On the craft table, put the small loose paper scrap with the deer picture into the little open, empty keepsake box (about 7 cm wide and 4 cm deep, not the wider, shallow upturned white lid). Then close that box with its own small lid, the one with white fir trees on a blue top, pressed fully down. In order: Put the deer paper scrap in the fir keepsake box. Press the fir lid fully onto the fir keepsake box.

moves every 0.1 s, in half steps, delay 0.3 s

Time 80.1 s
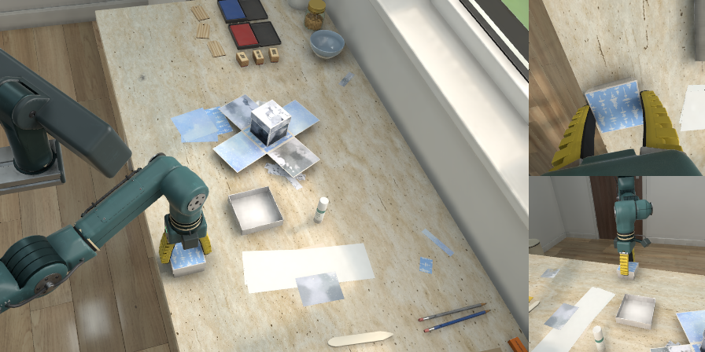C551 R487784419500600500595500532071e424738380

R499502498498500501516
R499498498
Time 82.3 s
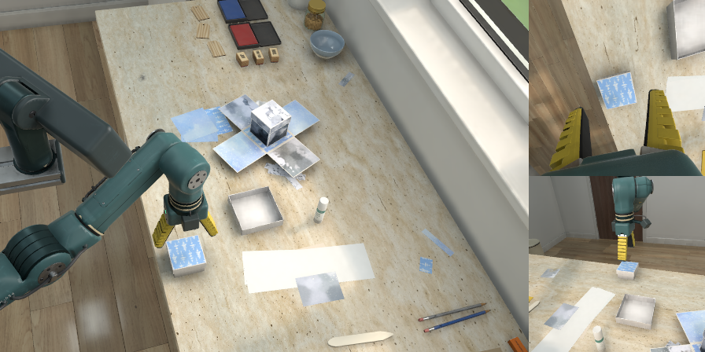C551 R487767418500600500595500532088e426732382

done
